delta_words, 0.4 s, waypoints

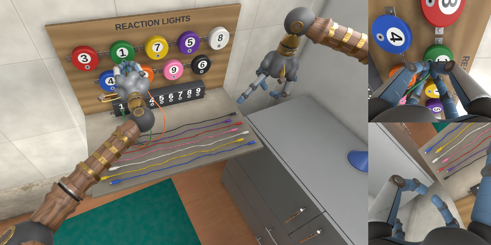R 356 587 662, 0 100 0, -49 0 87, 19, tips 0 -19 163, 146 0 157, 0 19 163, -143 0 160. L -204 537 725, -33 0 94, -67 -70 -23, 1, tips 0 11 179, 10 0 179, 0 -9 179, -11 0 179. Base. Camera 821, 3 77 64, 100 -4 0

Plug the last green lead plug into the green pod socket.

R down 1 away 2 close 1t500500500i500500500m500500500r497500498 L away 1 tipaway 0 open 27t500514500i515500499m500485499r485500500 B501500499
